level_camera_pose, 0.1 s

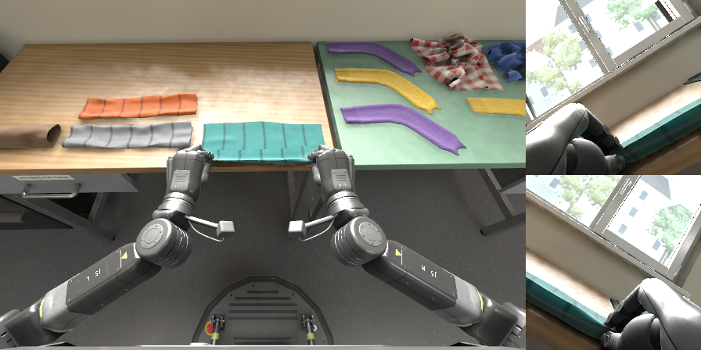R 120 462 314, -15 68 72, 0 -73 69, 0, tips 14 37 125, 20 52 126, 4 50 127, -12 45 121, -28 49 109. L -130 461 313, 13 67 73, 1 73 -68, 0, tips 14 -40 125, 20 -53 126, 3 -50 126, -13 -47 122, -27 -49 109. Base. Head 0 52. Camera 1272, 0 86 51, 100 0 0
R530616329485568572500427569000t500500500i500500500m500500500r500500500l500500500 L468615328513567573501573432000t500500500i500500500m500500500r500500500l500500500 B500500500 E500500

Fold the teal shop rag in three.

R530613331485577562500437578000t502522491i500488496m501492496 L468612331513577563501563422000t503479492i500512495m501504498r500499500l500499500 E499500
